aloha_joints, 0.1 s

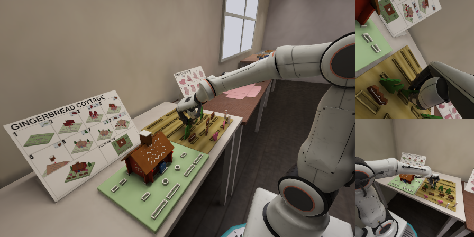R joints 20 -5 120 -15 22 -28, 581 -215 50, 6 -40 -91, 100 4 5, 2, tips 22 54 177, 34 76 179, 9 78 178, -14 57 91, -30 56 82. Torso joints 333. Base. Camera 177 470 482, 51 -73 -46, -83 -56 -5
[0.351, -0.087, 2.100, -0.264, 0.391, -0.493, 0.01, 0.022, 0.054, 0.177, 0.034, 0.076, 0.179, 0.009, 0.078, 0.178, -0.014, 0.057, 0.091, -0.030, 0.056, 0.082, 0.333, 0.000, 0.000, 0.000]

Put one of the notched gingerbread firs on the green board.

[0.349, -0.109, 2.060, -0.262, 0.460, -0.531, 0.00, 0.022, 0.065, 0.173, 0.033, 0.071, 0.176, 0.008, 0.075, 0.176, -0.014, 0.057, 0.087, -0.029, 0.057, 0.078, 0.333, 0.000, 0.000, 0.000]
